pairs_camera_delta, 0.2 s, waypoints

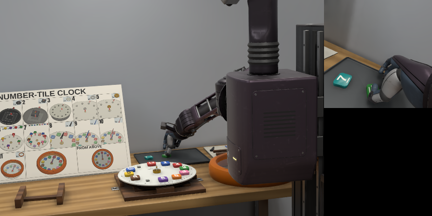R 10 156 1907, -33 89 32, -13 -38 92, 18, tips 14 18 90, 14 61 91, 6 36 62, -8 34 55, -18 33 50. Base. Camera 1276, -4 -98 -17

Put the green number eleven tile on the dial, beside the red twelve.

position x=+14 y=+3 z=-4 rotation rx=+0.1 ry=-0.1 rz=-0.1 grip=+3 thumb thumb_x=-3 thumb_y=-3 thumb_z=+1 index index_x=+0 index_y=+0 index_z=+0 middle middle_x=+0 middle_y=+0 middle_z=+0 little little_x=-1 little_y=+0 little_z=-1 | base forward=+0 left=+0 turn_left=+0.0
